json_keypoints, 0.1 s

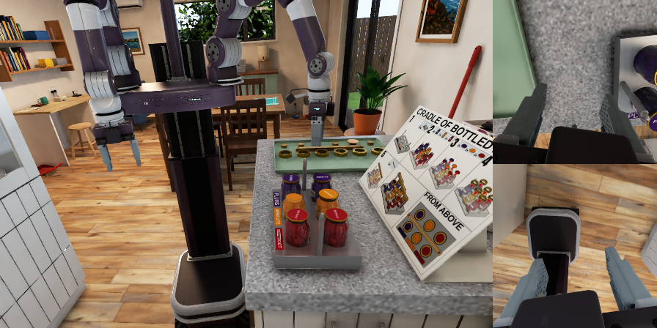R 363 -136 174, -1 0 -100, 23 -97 0, 68. L 320 458 176, 1 0 -100, 90 -44 1, 63. Base. Camera 1096 170 480, -90 6 -43, 10 99 -6
{"right": {"points": [363.9, -135.6, 294.2, 352.7, -93.2, 174.2, 373.0, -178.6, 174.2]}, "left": {"points": [318.5, 457.8, 296.2, 357.3, 439.6, 176.7, 283.2, 476.2, 175.6]}, "base": [0.0, 0.0, 0.000]}

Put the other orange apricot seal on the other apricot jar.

{"right": {"points": [363.7, -135.4, 294.2, 352.6, -93.1, 174.2, 372.9, -178.5, 174.3]}, "left": {"points": [278.0, 494.9, 296.1, 313.8, 474.0, 176.1, 242.8, 516.3, 176.0]}, "base": [-0.2, 0.2, 0.000]}
